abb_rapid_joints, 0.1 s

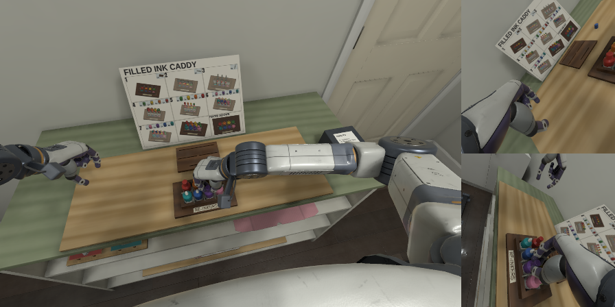R joints 53 40 -82 121 38 -54 31, 424 -14 889, 4 5 -100, 58 81 6, 6, tips 15 35 124, 23 56 125, 5 56 124, -10 43 56, -22 42 51. L joints 63 76 -76 118 64 -48 24, 500 293 965, 0 0 -100, -91 42 0, 25, tips 15 -19 125, 15 -74 125, 6 -43 74, -10 -40 66, -22 -39 59. Torso joints 746. Base. Camera 122 -16 1449, 59 -13 -80, -22 -98 0
T_ROB_R: MoveAbsJ [53.4,39.9,-82.1,121.0,38.4,-54.1,30.9], vmax, fine, tool0;
T_ROB_R: g_MoveTo 5.7;
T_ROB_R: Set_thumb [15.0,35.1,123.7];
T_ROB_R: Set_index [23.2,55.6,125.3];
T_ROB_R: Set_middle [5.3,55.8,124.1];
T_ROB_R: Set_ring [-9.9,43.0,55.8];
T_ROB_R: Set_little [-21.8,41.5,51.3];
T_ROB_L: MoveAbsJ [62.9,75.5,-75.5,118.0,64.3,-47.8,24.0], vmax, fine, tool0;
T_ROB_L: g_MoveTo 24.9;
T_ROB_L: Set_thumb [15.2,-18.9,124.7];
T_ROB_L: Set_index [14.8,-74.3,125.3];
T_ROB_L: Set_middle [6.4,-43.4,74.1];
T_ROB_L: Set_ring [-9.8,-40.3,65.6];
T_ROB_L: Set_little [-21.6,-39.3,59.3];
Set_torso [746.1];
Set_base [0.0,0.0,0.0];

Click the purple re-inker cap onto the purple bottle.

T_ROB_R: MoveAbsJ [52.5,39.6,-82.6,119.7,37.5,-53.1,30.6], vmax, fine, tool0;
T_ROB_R: g_MoveTo 0.0;
T_ROB_R: Set_thumb [15.0,50.1,118.7];
T_ROB_R: Set_index [22.2,46.7,121.4];
T_ROB_R: Set_middle [5.3,49.0,120.8];
T_ROB_R: Set_ring [-10.0,43.2,55.3];
T_ROB_R: Set_little [-21.4,41.5,51.4];
T_ROB_L: MoveAbsJ [62.9,75.3,-75.5,117.7,64.5,-47.8,23.8], vmax, fine, tool0;
T_ROB_L: g_MoveTo 24.6;
T_ROB_L: Set_thumb [15.3,-18.8,124.7];
T_ROB_L: Set_index [14.7,-74.1,125.3];
T_ROB_L: Set_middle [6.4,-43.3,74.2];
T_ROB_L: Set_ring [-9.5,-40.2,65.2];
T_ROB_L: Set_little [-21.5,-39.5,59.3];
